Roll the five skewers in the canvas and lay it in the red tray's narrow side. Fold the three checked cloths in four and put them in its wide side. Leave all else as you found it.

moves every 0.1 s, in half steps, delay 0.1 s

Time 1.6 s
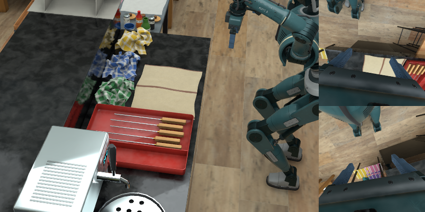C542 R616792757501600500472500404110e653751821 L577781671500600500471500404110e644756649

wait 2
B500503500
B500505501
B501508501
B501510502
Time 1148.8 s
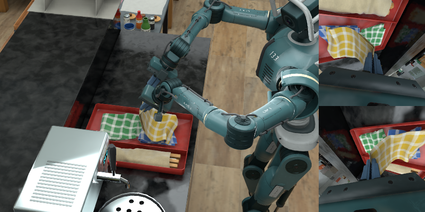C542 R486795598443580481583555488003e553750675 L483795574453579539417445512003e558745496

R484514502502500504500 L483512503501500506500
R483514503 L483514503
R483514503501500503500 L483514503
R483512503499500504500 L483514503501500503500
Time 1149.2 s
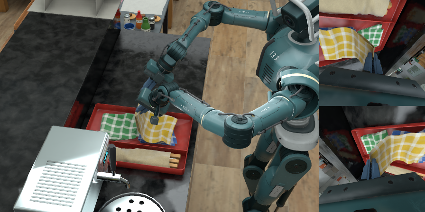C542 R483798599442579482581557488003e553752674 L479798574450577539419442512003e557746498

R483512503 L483512500
R484512502501500503500 L484510502501500503500
R486510503 L486510503
R488508504501500503500 L489508502501498503500
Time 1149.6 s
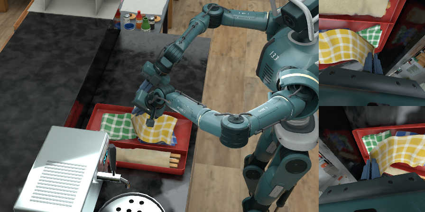C542 R479801599440578482580559488003e552754673 L475801574449577540420441512003e555748500

R492506502 L492506502
R496504499 L494504501
hold
R500500500
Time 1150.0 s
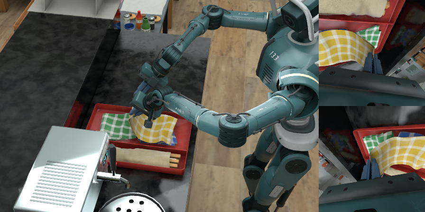C542 R477802600439577482579560488003e552755672 L473802575448576539421440511003e554748501

hold
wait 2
L503500499
R502500501
hold
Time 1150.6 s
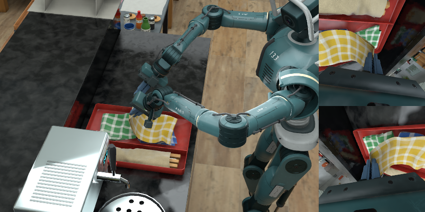C542 R477802600439577482579560489003e552755672 L474802575448576539421440511003e554748501

hold
hold
R506498499 L506498499
R511498498 L511498498500502500500
R516498498500502500500 L516498498
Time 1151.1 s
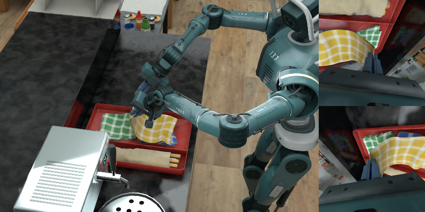C542 R478802599439577482579560489003e552755673 L474802575448576539421440511003e554748500

R520498499 L518498498
R523498499e502488508 L521498497
R525498495 L523498499
R525498495502502501500 L524500497
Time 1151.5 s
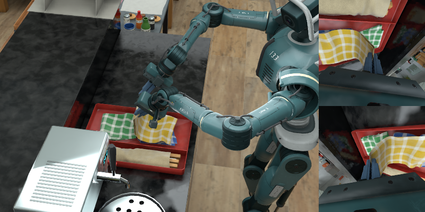C542 R482802599439577482579560488003e553754675 L479802574448576540421440512003e556748498

R524500497 L524500497
R524502497501502498500 L524500497500502500500
R527502496 L524502497e512494489
R528504495501502498500 L525504495
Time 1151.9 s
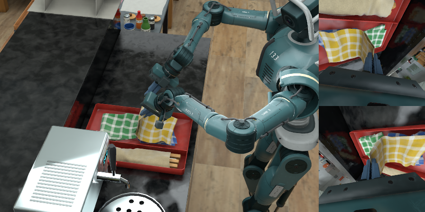C542 R488802598439577484579560487003e553753676 L484802574448576540421440512003e559748495

R528506495 L528506495
R529508493502502501500 L527508496498502499500
R528510495 L525510495
R525512495500502500500 L524510497
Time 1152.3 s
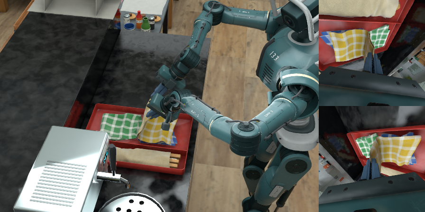C542 R494803597438577485578561487003e553753676 L490803573449576540421440513003e562748492

R524512497 L524512497
R525516495501502498500 L522516496
R525518495 L522518496499502502500
R522520496 L519518496
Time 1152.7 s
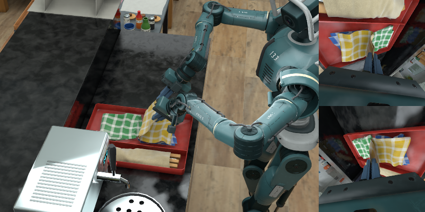C542 R500806597438578486579560486003e553754677 L495806572449576540421440514003e565750490

R518518498502502501500e499500497 L518518498
R517514497 L516516498
R512510496 L513510499
L506506499
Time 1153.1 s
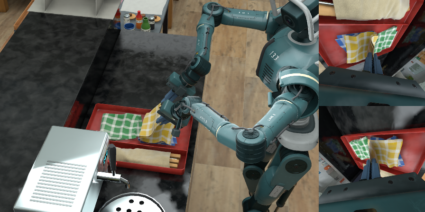C542 R504809596438577488578561486003e553754676 L499810572449576540422440515003e566751488

R502502501
hold
R500500500
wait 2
R506508499500502500500 L506506499
R511516498 L511514498
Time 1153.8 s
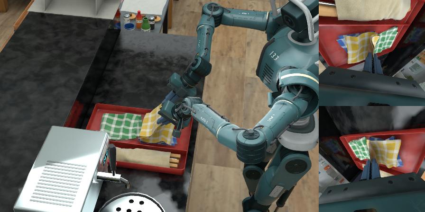C542 R504810596438577488578560486003e553755676 L499810572449576540422440515003e567752488

R517522497 L517522497500502500500
R518526498501502498500 L518526498
R518528498 L517528497
R517528497 L514528497
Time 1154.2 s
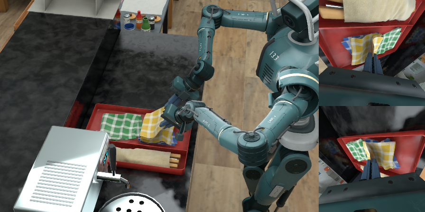C542 R508815596438578489578560485003e553757675 L502815571449576540422440515003e568754487

R514526497 L511526498
R511528498 L511526498
R507526497 L508526498
R507526497 L508526498
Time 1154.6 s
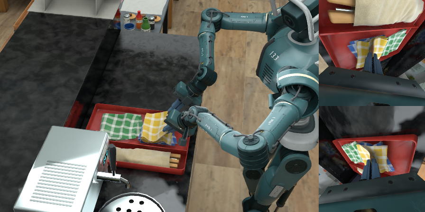C542 R511821595438578489578560484003e553761674 L505821571449576540422440515003e568756486

R506522499 L506522499
R504518501 L504516501
L502510501
hold
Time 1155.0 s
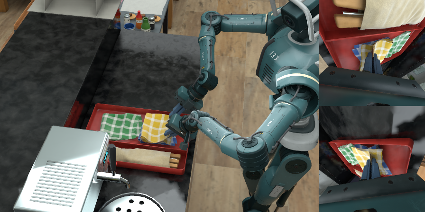C542 R512826595438578489579560484003e553764674 L506825570449576540422440515003e568758486

R500500500
hold
R500500500500500500510 L500498500500500500510
R497500501500500500505 L498498499500500500505
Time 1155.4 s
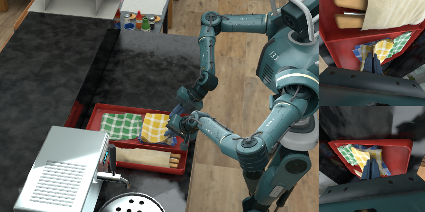C542 R512826595438578489579560485004e553764674 L506826571449576540422440515003e568758487

R497498501500500500504e499494497 L497498501500500500507e498490503
R494498501e499492497 L494498501
R494496501500500500505 L494498501500500500507
R496496502 L497498501
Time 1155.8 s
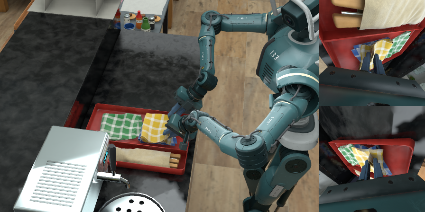C542 R511825595438578489579560484016e553763674 L505825571449576540422440515015e567757487

R499496502 L497496501
R503492499 L501490498
R509486501 L506486495
R515480503 L514480490
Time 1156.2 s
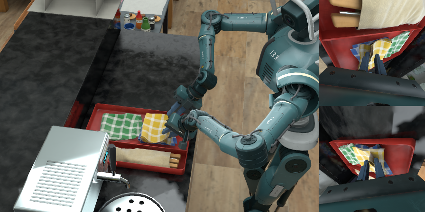C542 R511824595438578489579560485017e553763674 L505824570449576540422440515016e567756487

R521474502500500500503 L517476485500500500503
R523472501 L517472485
R524472504500502500508 L519472486500500500507
R522468510 L519470486
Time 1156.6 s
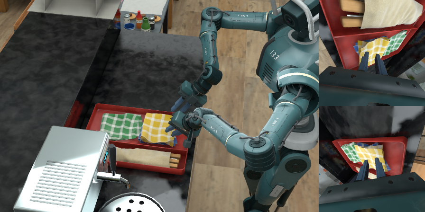C542 R516818596438578489579560484024e553760675 L509818567449576540422440515023e573755484

R522464515500500500507 L518466488500500500507
R525460520 L518458488
R526454525502500501507e508466524 L520454489500500500506
R527452531e510464531 L521452487
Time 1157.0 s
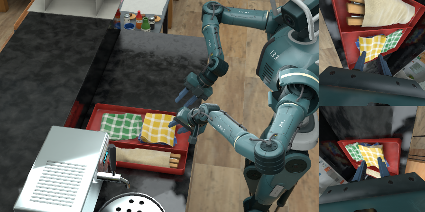C542 R521810600438578489578560484037e553755679 L513810565449576540422440515037e579754480

R528450534500500500506e514468533 L521450487498500499507
R528450534e515470535 L520452489
R527452535500500500507e517470536 L518452491500500500506
R524456533 L517456490
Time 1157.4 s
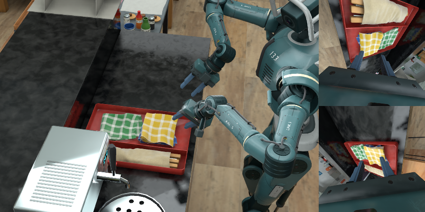C542 R527799607438577489578561484050e556748687 L518799562449577540422440515051e586754477

R521460529500500500507 L516460491500502500507
R519466525 L513468492
R514476519 L509476494
R506488509 L505486496
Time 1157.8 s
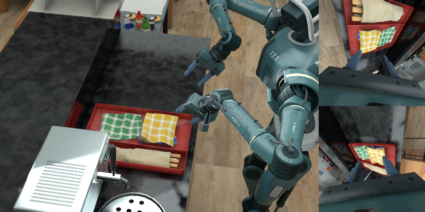C542 R532791613438577489578561484060e560743694 L521791560449576540422440516060e590755476

R501496503
R500500500
R500500500
hold
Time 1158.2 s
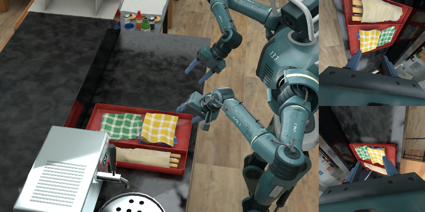C542 R532790614438577489578561484060e561742695 L522790560449576540422440516060e591755476

hold
hold
hold
hold
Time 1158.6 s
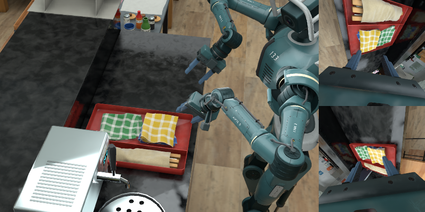C542 R532789614438577489578561484060e560742695 L522790560449576540422440516060e591755476

hold
hold
hold
hold
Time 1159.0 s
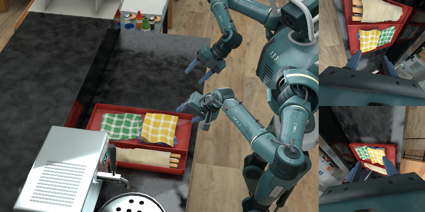C542 R532789614438577489578561484060e560742695 L522790560449576540422440516060e591755476

done
